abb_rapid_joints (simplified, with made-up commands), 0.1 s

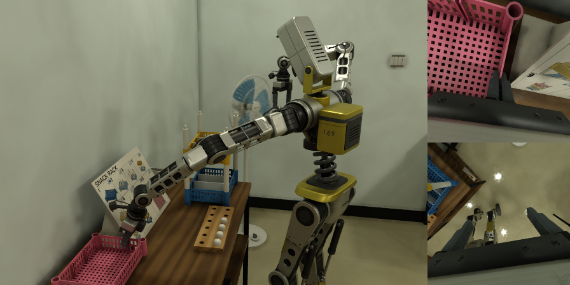R joints -21 133 29 113 -53 77 -143, 378 -277 388, 0 0 -100, 0 -100 0, 110. L joints 64 72 -116 36 -37 34 -25, 375 726 60, 34 19 -92, 50 -87 1, 3. Torso joints 468. Base. Camera -735 1477 867, 63 -71 -32, -74 -67 -1
T_ROB_R: MoveAbsJ [-20.9,132.6,28.8,112.5,-52.6,76.9,-143.3], v10, fine, tool0;
T_ROB_R: g_MoveTo 110.0;
T_ROB_L: MoveAbsJ [64.1,71.6,-116.4,36.3,-36.9,34.1,-25.0], v10, fine, tool0;
T_ROB_L: g_MoveTo 2.6;
Set_torso [468.2];
Set_base [0.0,0.0,0.0];

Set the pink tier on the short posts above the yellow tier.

T_ROB_R: MoveAbsJ [-20.9,132.6,28.7,112.6,-52.7,76.9,-143.2], v10, fine, tool0;
T_ROB_L: MoveAbsJ [76.2,77.3,-119.5,42.3,-48.6,38.2,-18.9], v500, fine, tool0;
T_ROB_L: g_MoveTo 0.4;
Set_base [0.0,-0.1,0.0];
